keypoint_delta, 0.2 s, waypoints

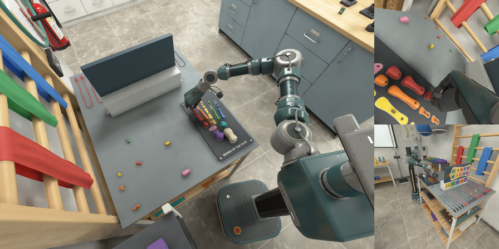R 13 849 577, -5 100 8, -84 0 -54, 0, tips 15 36 125, 16 54 126, 7 44 74, -10 40 66, -21 39 60. Base. Camera 1692, -2 88 48, 100 2 0

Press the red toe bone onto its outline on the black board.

R500500500503500502495500497t500505500i501497499m500500500r500500500l500500500 B500500500
